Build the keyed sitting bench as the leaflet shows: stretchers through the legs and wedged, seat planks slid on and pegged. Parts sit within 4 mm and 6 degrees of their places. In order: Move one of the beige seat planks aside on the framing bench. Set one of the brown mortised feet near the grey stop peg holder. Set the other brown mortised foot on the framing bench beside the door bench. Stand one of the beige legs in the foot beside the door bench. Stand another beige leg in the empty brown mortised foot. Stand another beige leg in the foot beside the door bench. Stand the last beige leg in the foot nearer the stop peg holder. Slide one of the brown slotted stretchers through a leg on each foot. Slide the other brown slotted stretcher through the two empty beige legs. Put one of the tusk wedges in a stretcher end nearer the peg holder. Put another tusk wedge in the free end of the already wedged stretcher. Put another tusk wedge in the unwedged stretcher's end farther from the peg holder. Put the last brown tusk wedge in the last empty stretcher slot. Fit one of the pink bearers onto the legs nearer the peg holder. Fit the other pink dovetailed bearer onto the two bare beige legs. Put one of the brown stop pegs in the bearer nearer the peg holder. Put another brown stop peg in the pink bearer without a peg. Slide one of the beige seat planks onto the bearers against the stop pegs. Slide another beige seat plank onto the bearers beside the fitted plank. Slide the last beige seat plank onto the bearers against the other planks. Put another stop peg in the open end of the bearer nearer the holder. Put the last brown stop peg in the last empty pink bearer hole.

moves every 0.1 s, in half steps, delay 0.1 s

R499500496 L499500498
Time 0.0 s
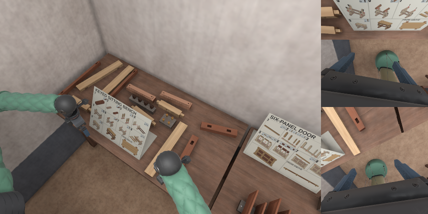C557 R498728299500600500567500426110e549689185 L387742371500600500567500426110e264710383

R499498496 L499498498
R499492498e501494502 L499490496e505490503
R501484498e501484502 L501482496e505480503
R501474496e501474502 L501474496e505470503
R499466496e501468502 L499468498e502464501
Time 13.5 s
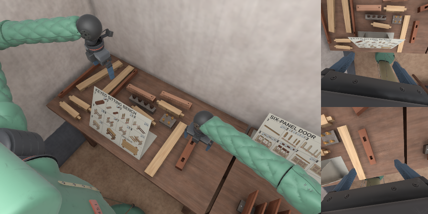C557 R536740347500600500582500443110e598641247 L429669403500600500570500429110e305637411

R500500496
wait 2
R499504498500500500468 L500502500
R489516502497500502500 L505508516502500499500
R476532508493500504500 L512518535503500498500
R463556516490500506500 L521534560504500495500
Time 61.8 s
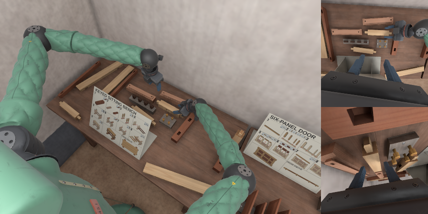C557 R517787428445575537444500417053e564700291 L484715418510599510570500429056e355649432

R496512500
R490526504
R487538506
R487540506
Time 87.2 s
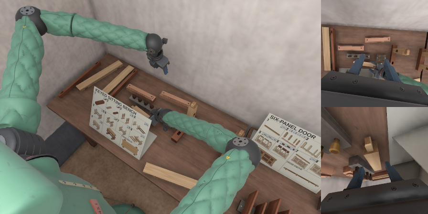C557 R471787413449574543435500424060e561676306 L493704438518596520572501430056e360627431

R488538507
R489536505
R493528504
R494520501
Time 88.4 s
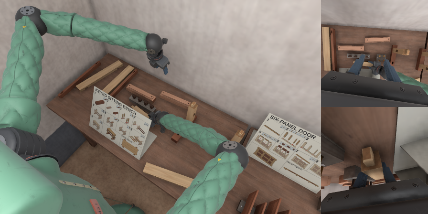C557 R468798416450574544434500425040e556684308 L493705438518596520572501430056e360627431

R501500497
hold
hold
R500478496e502486503 L485512507498500501477
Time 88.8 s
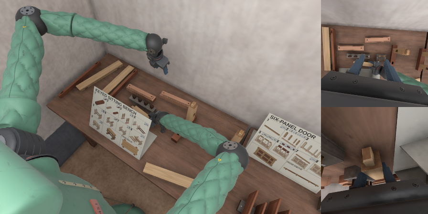C557 R468798416450574544434500425040e556685307 L493705438518596520572501430056e360627431

R501456494e509462506 L469528519
R512432493501496494500e518438503 L450546533497498502500
R526424481503492489500e527428495 L438560544495496503500
R553422467502486480500e537412484 L432566550495494503500
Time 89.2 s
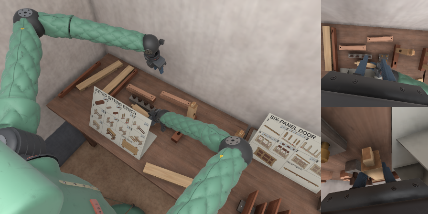C557 R470788415451576543435502424040e560670309 L486712443517597518572500431033e352632431

R570428454503480475500e538406478 L429570552496494505500
R580430450504478472500e539404471 L429568552496496505500
R581434449503476470500e535410469 L429568552495496503500e485516495
R584432450503476467500e533418463 L426570551495496503500e470532493
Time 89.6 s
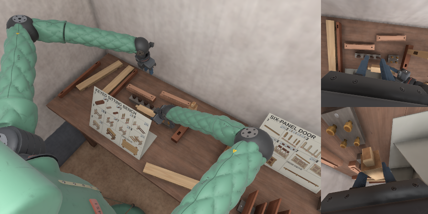C557 R485773406460583539448515416040e567647304 L471726455513598515574500433033e344636429

R583432448503476467500e545442444 L426568548496496505500e468540494
R584430450503478470500e555468430 L421570540496494505500e471532492
R586434449503478470500e553472427 L421572533496494505500e474524493
R587432450504478469500e540456435 L419572522495496503500e470524493
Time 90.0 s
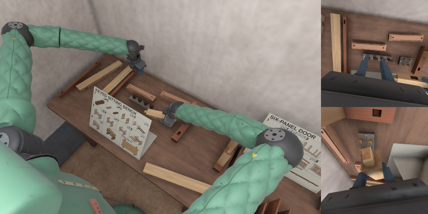C557 R503758396474590535468526409040e577635290 L455742465510599511577500436033e335643427

R582432451503476467500e540464432 L417574514495496503500
R574438456501476468500e529462444 L413572505495494503500
R568448462503478470500 L412574496494494506500
R554462469504478469500e506460475 L411576490494496506500
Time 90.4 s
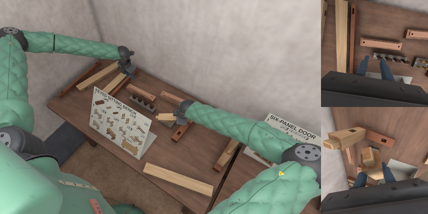C557 R519745387490594534491533406040e583624278 L437758468507600507579499439033e327648423

R537478477503476467500e508494483 L414572487496496505500
R527490483503476467500e502500496 L412572484496494505500
R519496488504478469500 L415570485495494503500
R509502492503478467500e488494519 L418568485495496503500
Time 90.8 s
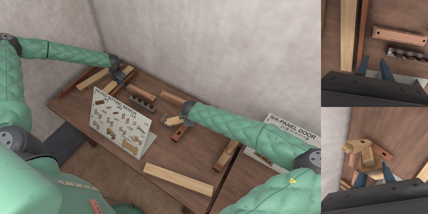C557 R527741382506593535515534407040e584621276 L419773466503600504581500442033e319652419

R502508496503476467500e494522518 L428560486495496503500
R501512497504476469500e492524521 L446544489
R499514498504478469500 L464530492499498503500e491518494
R493518500504478469500e482512535 L478518495499500503500
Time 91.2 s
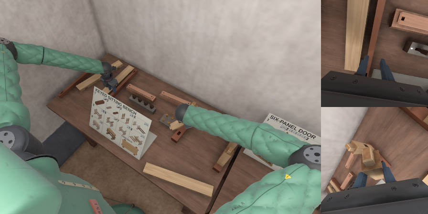C557 R528742382521589540538530412040e582623280 L405785465501600501583500444033e315654417

R488522503503476467500e489542531 L483512496498500501500
R486524504503476467500e489542531 L493504497
R486524504504478469500e478524540
R483524506504478469500e474522545
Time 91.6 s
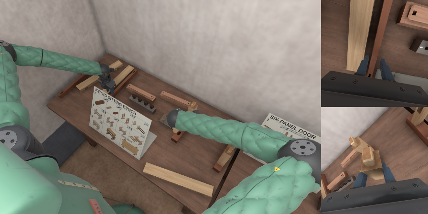C557 R525747384534582546558521421040e579629287 L403787464500600500583500444033e314656416

R481524507504478469500e486548530
R483524506503478470500e486550527
R483524503503480475500e489548521
R486514504503486479500e490540518
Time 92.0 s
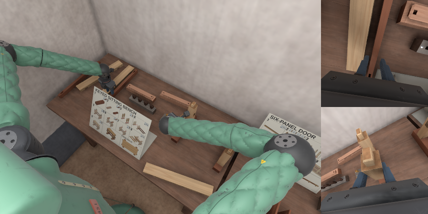C557 R522752386543572554573507432040e576638293 L403787464500600500583500444033e314656416

R491514501503490486500e499540506
R496506500502494492500
R498506497500496496500
R499498498501498497500
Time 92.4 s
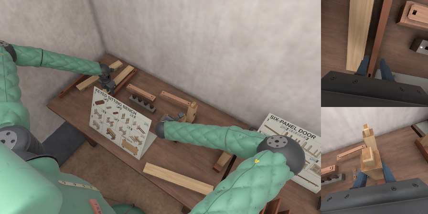C557 R520755386546567558578501437040e575643294 L403787464500600500583500444033e314656416

hold
hold
hold
R501506497502500499500e500522500 L499514498
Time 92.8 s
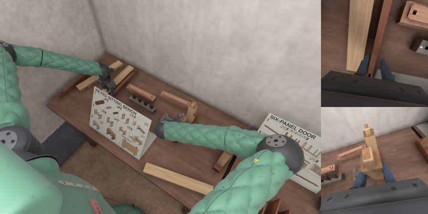C557 R520755387546567558578501438040e575643294 L403787464500600500583500444033e314656416

R501512497502502496500e507538496 L499530498
R501514497e506542491 L501540497e521508511
R501514497502500499500e508538490 L501542497e517510508
R501516497 L501538497
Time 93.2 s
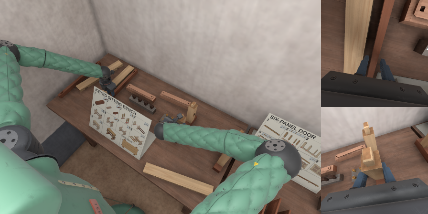C557 R520757387547566559578500437040e577650292 L403795464501600500583500444033e318658418

R500520496 L501530497
R501518497 L501520497
R501520497 L501514497
R501518497
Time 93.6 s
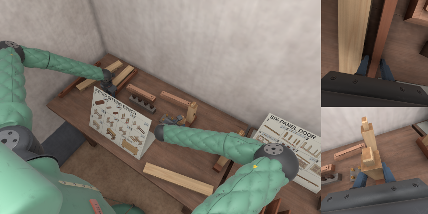C557 R520762387547566559578500437040e577654292 L403800464500600500583500444033e321660420

R499512498 L499502498
R499506498
hold
hold
hold
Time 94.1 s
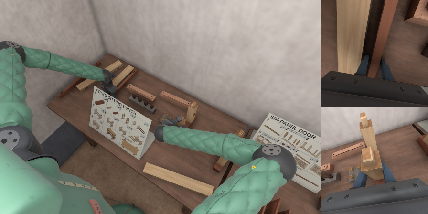C557 R520763387547566559578500437040e576656292 L403800464500600500583500444033e321660420

hold
R501502497501500502516 L501498497501498502467
hold
R501502497 L501498497500500500500
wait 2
